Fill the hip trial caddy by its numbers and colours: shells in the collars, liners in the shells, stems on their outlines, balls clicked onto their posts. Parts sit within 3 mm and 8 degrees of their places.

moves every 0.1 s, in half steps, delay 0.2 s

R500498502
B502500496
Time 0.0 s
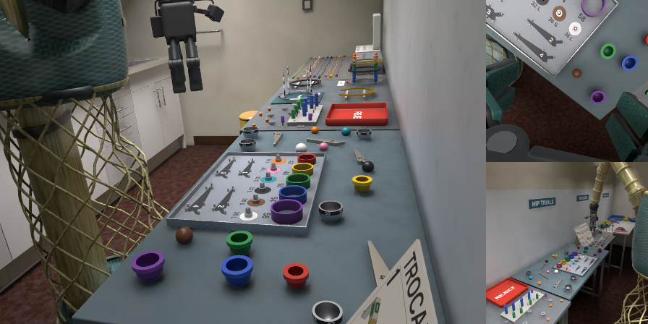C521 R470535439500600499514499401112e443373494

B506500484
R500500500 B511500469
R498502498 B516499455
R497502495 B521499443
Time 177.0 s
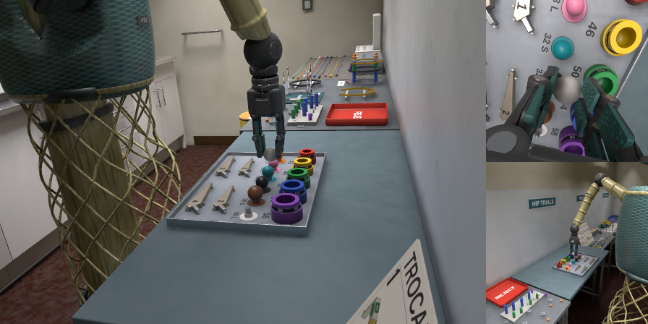C521 R507584477500600500596500474032e457420448

R459510400e433516438
R460522404e438526441
R468530424
R481536453
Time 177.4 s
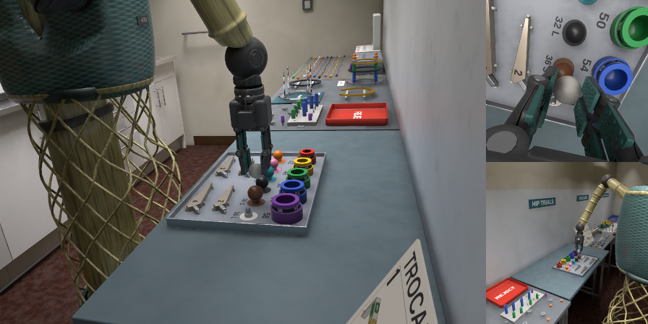C521 R498585455500600500596500474032e442422434

R492530480
hold
hold
hold
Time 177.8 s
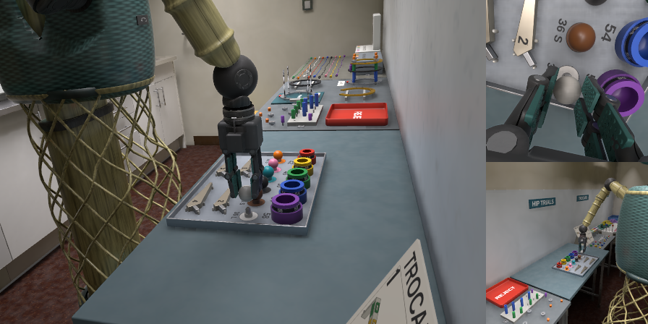C521 R493592443500600500596500474032e437429428

R500500500
hold
hold
hold
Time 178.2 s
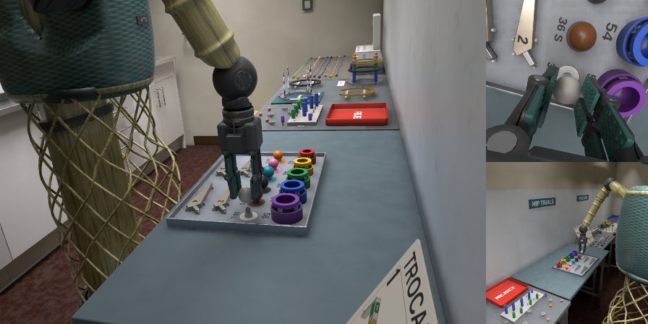C521 R493592443500600500596500474032e438428428

hold
R500514500
R500530500
R500534500
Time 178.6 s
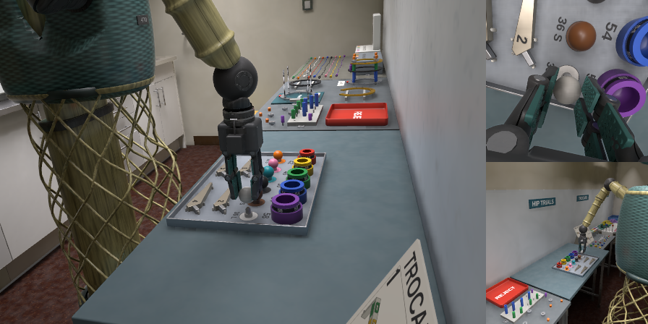C521 R493592443500600500596500474032e438429428

R500526500
R500522502
R500520502
R500528500
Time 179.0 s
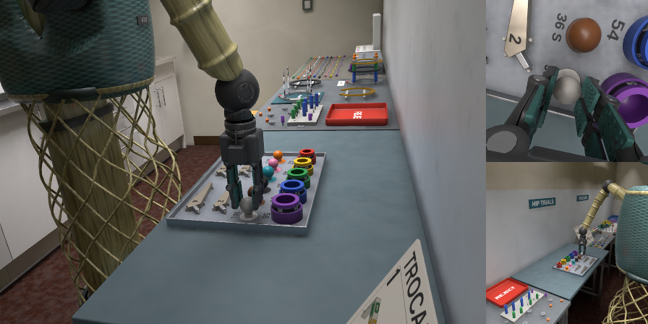C521 R493599442499600500596501474033e441433428

R500536500e509528496
R500538500e513528498
Re514524501
hold
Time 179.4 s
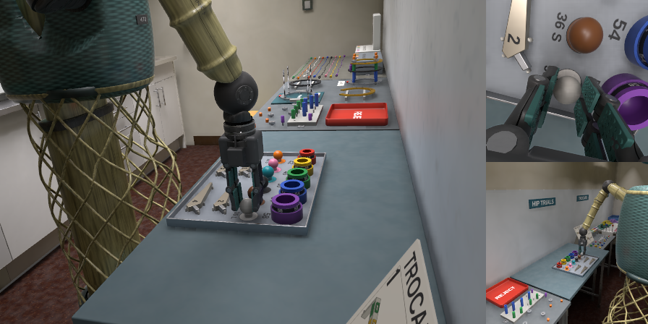C521 R493599443500600499596500474032e442434428

hold
R500516500
R500500500
R500496502
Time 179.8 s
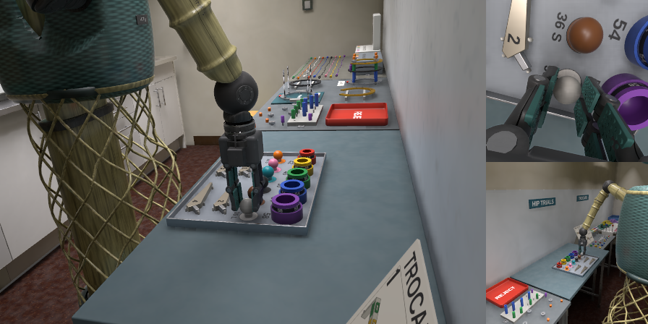C521 R493599443500600499596499474032e441434428

R502496502
hold
hold
R502496502502500500528
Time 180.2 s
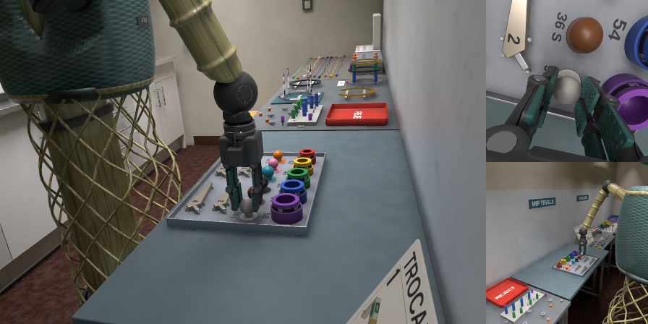C521 R493599443500600500596499474032e441433428

hold
hold
hold
hold
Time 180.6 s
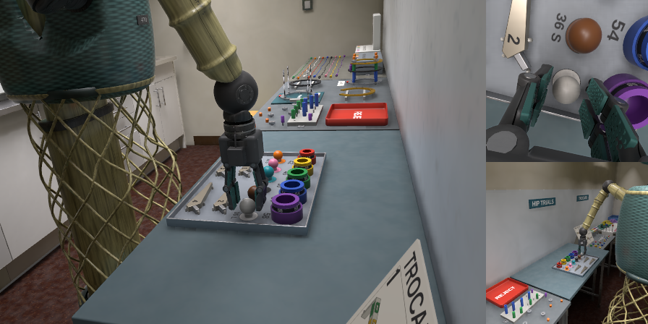C521 R493598443500600500596500474058e441433428

hold
R500488500
R500466500
R498440502
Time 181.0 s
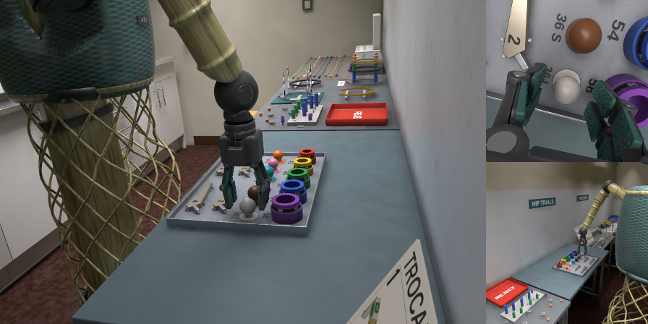C521 R493598443500600500596500474061e440433427

R493418507
R485406513e443434499
R473404521e438432502
R464412528500500502500e441432509
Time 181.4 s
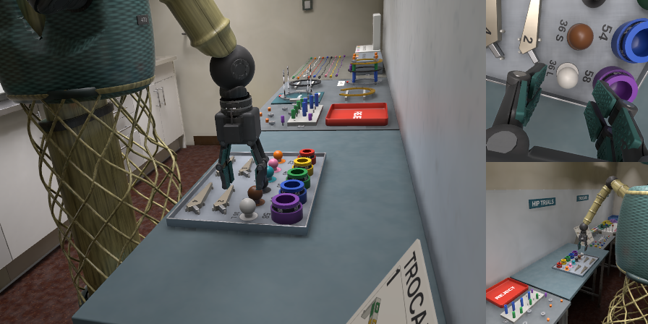C521 R491581444501600500596499473061e430421427

R457420532e445436512
R461436531e453448511
R471454525e466462509
R481474515e480480506
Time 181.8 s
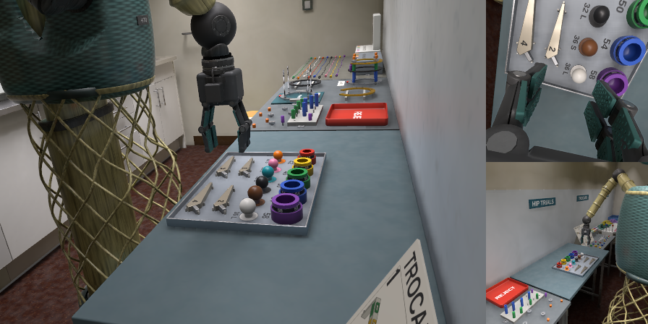C521 R484566449501600500596499473061e421410429

R493490507e492492500
Re498500498
hold
hold
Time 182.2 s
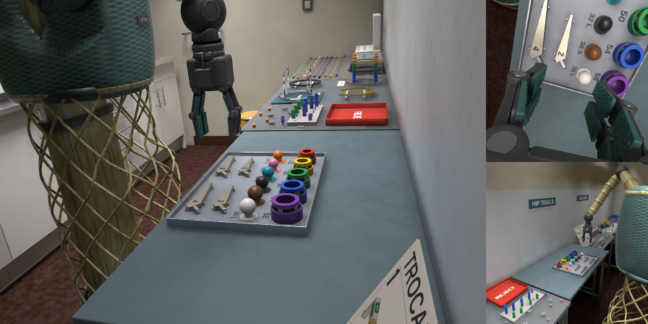C521 R481561452500600500596500473061e416404430

hold
hold
R498498502
hold
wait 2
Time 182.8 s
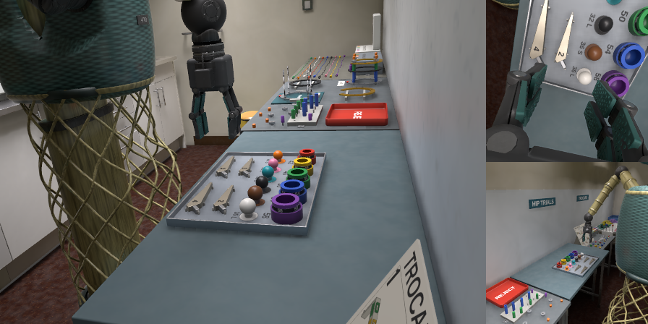C521 R481561452500600500596500473061e416404430

hold
hold
hold
hold
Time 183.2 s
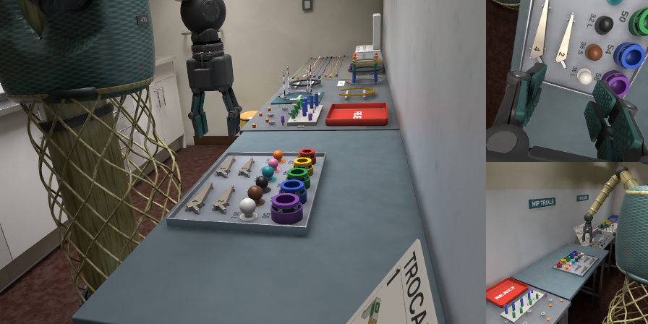C521 R481561452500600500596500473061e416404430

hold
hold
hold
hold
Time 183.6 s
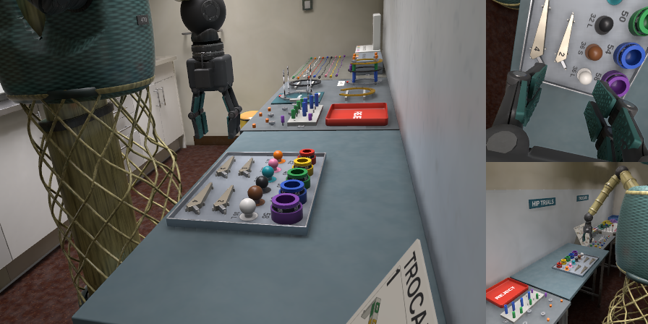C521 R481561452500600500596500473061e416404430

done
